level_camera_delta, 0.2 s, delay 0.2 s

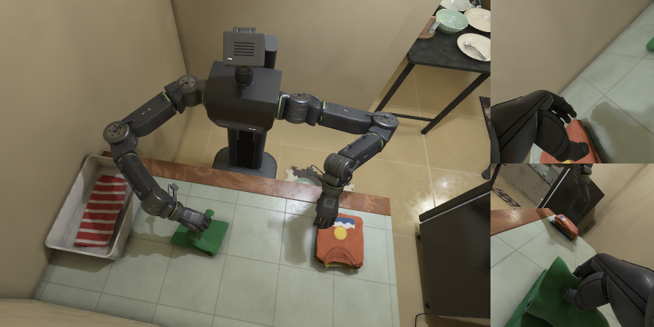R -132 966 259, 23 97 -7, 92 -24 -30, 1, tips 17 36 103, 19 53 107, 3 48 106, -11 40 102, -23 41 92. L 263 887 263, -2 100 -8, 22 8 97, 40, tips 13 -13 105, 18 -66 105, 3 -66 105, -10 -66 102, -23 -68 92. Base. Camera 1909, 2 89 46, 100 -2 0

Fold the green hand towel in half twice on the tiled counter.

R522461492502499506499t502530482i497473488m501487493r500500500l500500500 L500500500500500500501t500500500i500500501m500499500l500499500 B500500500
